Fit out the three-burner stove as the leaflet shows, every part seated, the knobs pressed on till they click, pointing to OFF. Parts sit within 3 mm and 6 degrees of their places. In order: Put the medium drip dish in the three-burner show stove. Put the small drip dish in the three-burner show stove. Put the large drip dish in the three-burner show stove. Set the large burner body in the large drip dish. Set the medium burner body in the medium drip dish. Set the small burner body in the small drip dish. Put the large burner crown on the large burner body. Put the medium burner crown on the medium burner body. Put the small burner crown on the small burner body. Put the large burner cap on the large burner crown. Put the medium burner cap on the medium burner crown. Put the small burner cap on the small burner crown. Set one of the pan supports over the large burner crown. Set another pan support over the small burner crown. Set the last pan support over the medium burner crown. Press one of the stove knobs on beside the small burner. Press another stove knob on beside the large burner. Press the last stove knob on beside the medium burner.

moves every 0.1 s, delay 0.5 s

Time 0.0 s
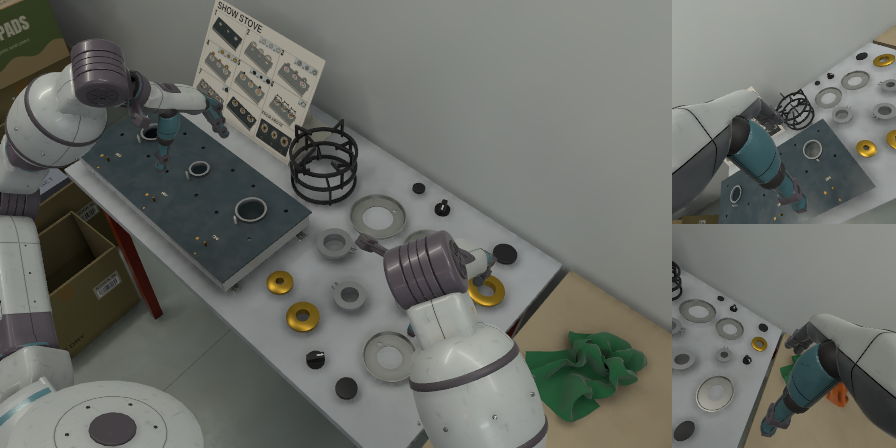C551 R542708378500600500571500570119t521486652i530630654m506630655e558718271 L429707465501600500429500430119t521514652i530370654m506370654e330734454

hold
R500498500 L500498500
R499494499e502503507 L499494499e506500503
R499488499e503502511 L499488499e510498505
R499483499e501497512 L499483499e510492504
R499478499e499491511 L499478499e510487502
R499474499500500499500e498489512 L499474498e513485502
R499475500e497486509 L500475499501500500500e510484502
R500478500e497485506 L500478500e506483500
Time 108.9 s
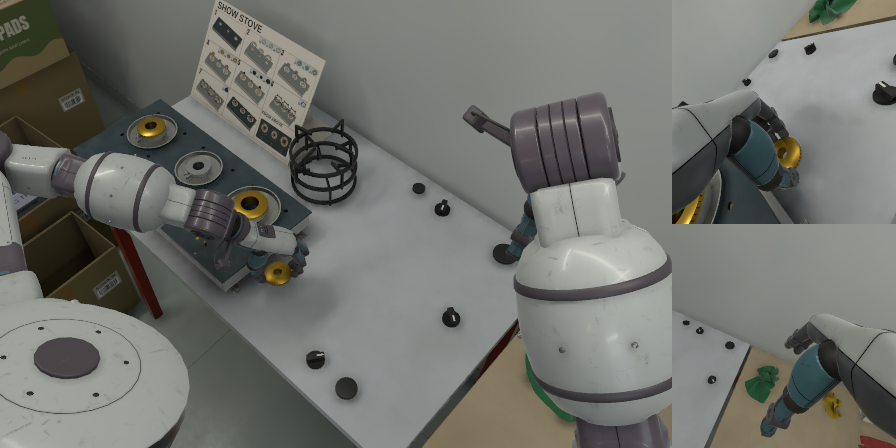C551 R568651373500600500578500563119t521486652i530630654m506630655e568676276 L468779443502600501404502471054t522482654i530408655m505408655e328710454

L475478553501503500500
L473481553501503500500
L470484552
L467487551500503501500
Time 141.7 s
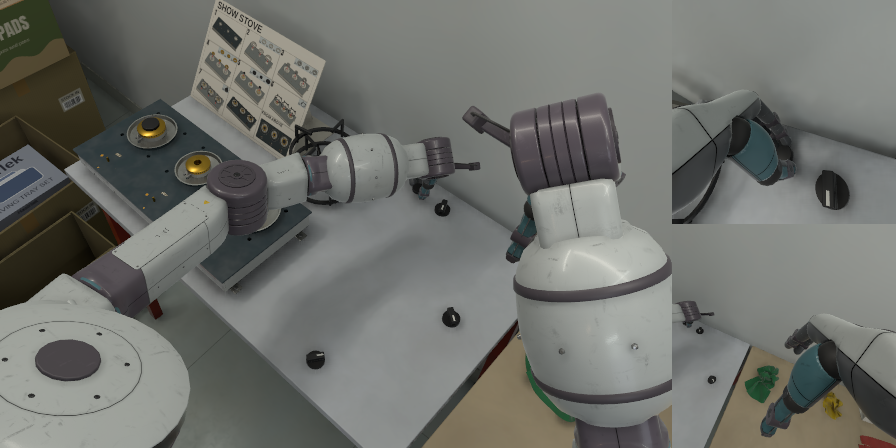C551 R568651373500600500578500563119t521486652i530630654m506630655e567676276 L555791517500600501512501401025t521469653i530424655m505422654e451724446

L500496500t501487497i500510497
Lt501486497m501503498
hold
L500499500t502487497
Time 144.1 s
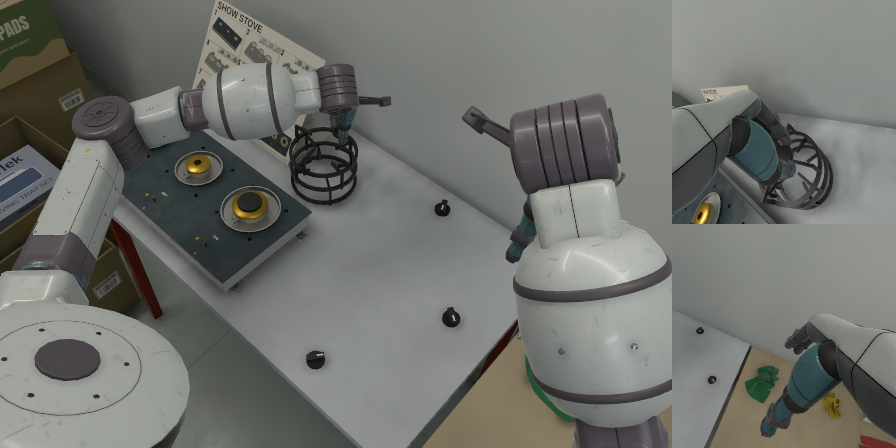C551 R568651373500600500578500563119t521486652i530630654m506630655e567676276 L497742517501600504505504400025t521469653i531424655m506422654e381703468

L436511501
L437512501499502500500
L438516500500502500500
L439517500500502500500
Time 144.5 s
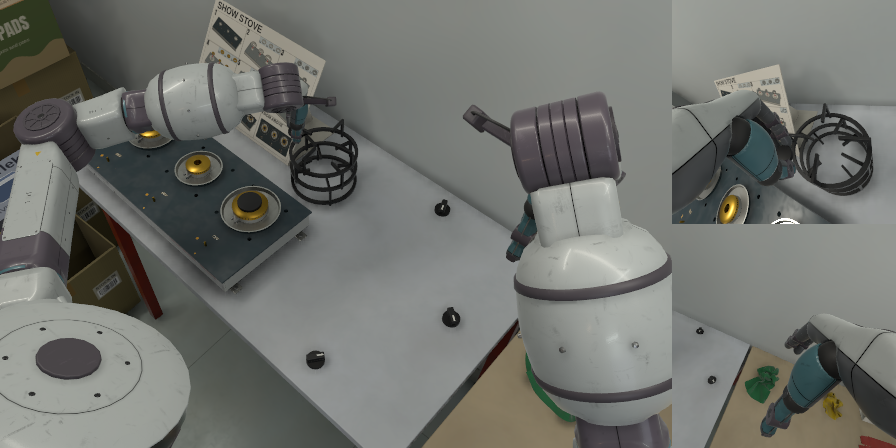C551 R568651373500600500578500563119t521486652i530630654m506630655e568676276 L470742517501600505502505400025t521469653i531424655m506422654e354704464

L442520500500502500500
L448523500500502500500
L460523500e467500477
L472521500500501500500e478501484
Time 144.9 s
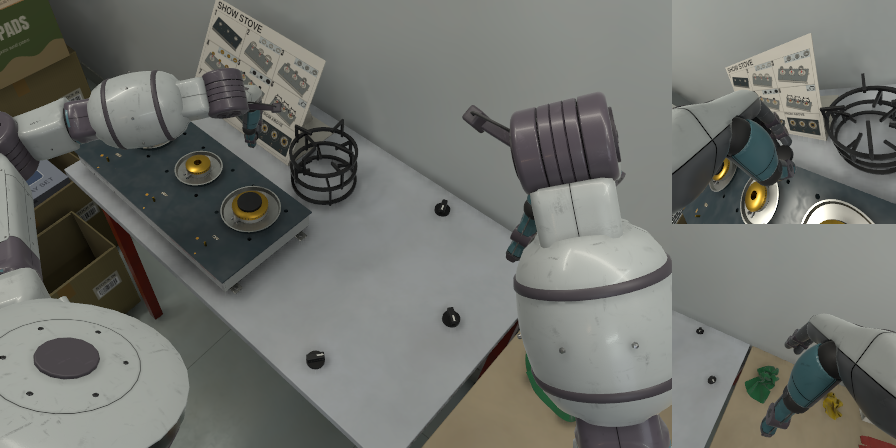C551 R568651373500600500578500563119t521486652i530630654m506630655e568676276 L444747517501600504498504400025t521469653i531424655m506422654e329705454

L483519500e487502490
L491515501t503490499i499508498m500502500
L496510500t503489498i499509497
Lt503488498m500503499
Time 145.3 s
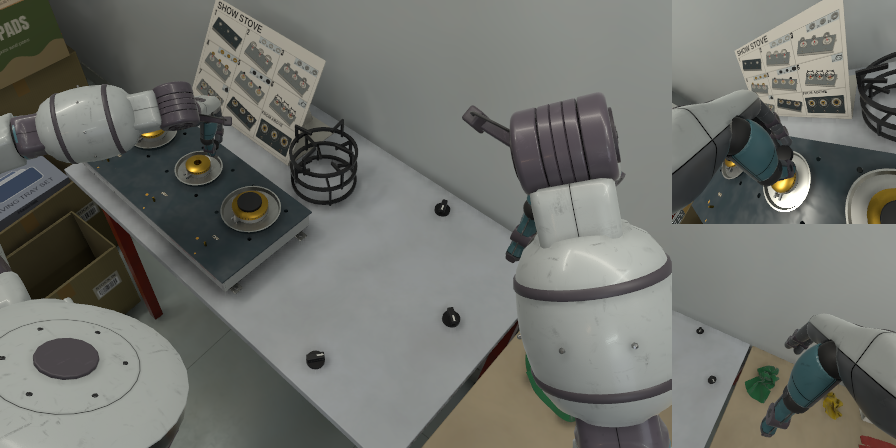C551 R568651373500600500578500563119t521486652i530630654m506630655e568676276 L421756517501600505496505400025t521469653i531424655m506422654e311704442

Lt502486497i499511497
Li499510497
hold
L500501501499500500500
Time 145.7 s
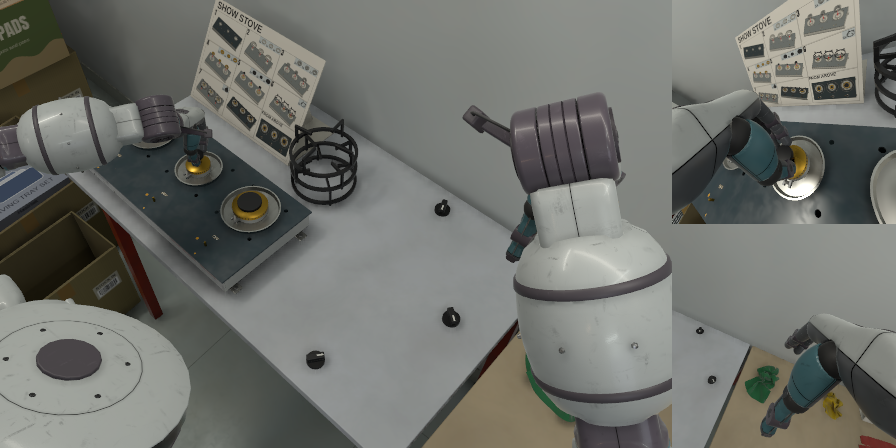C551 R568651373500600500578500563119t521486652i530630654m506630655e568676276 L415763517501600505495505400026t522469654i530424656m506422654e307705439

L500503502498501499500
L500505502
L500506501
L500505500
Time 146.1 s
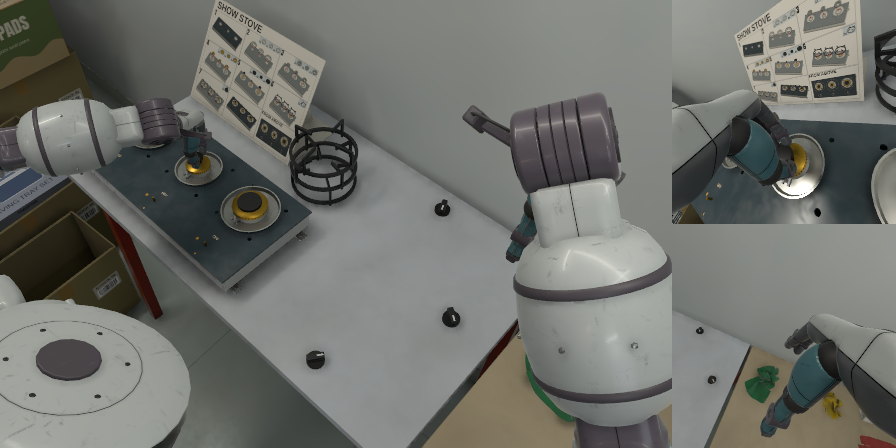C551 R568651373500600500578500563119t521486652i530630654m506630655e567676276 L415764517501600505495505400025t522469654i530424656m506422654e307705439

L500503500
L500502500
hold
hold
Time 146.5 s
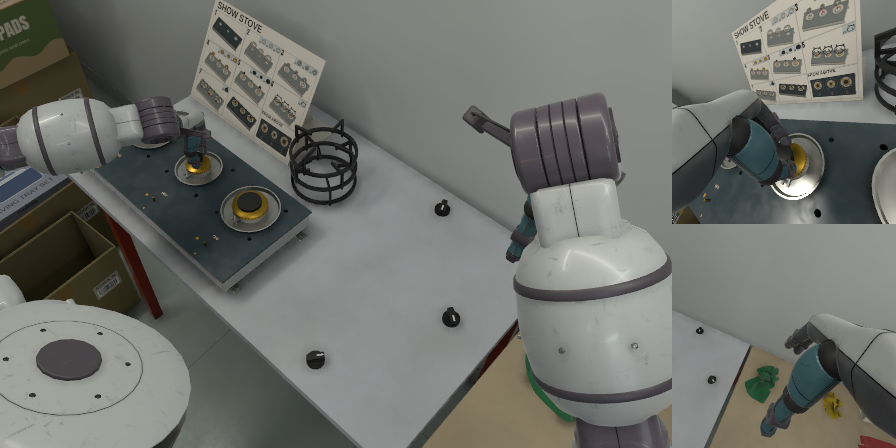C551 R568651373500600500578500563119t521486652i530630654m506630655e567676276 L415765518502600503494504400025t522469654i530424656m506422654e307705439

Lt501490498i500508498m500502500
L500501499t500497500i500503500m500501500
Lt500501500i500499500m500499500
L500500500
